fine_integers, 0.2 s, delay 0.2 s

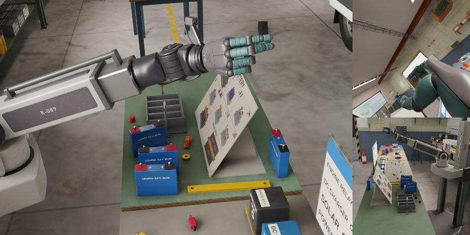R 581 -474 603, 85 -51 15, -52 -77 36, 46, tips 15 16 122, 23 77 123, 6 76 123, -9 31 78, -18 32 70. Base. Camera 53 -1115 949, 38 76 -54, 88 -47 -5
58120,-47380,60315,16951,-1410,17814,4559,1527,1601,12194,2343,7708,12304,600,7612,12273,-897,3139,7764,-1846,3218,7011,0,0,0

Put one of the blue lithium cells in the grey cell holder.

68256,-42070,57274,18810,3872,17392,4659,1522,1705,12206,2327,7834,12303,600,7808,12305,-855,3090,7762,-1779,3241,7010,-6,6,1
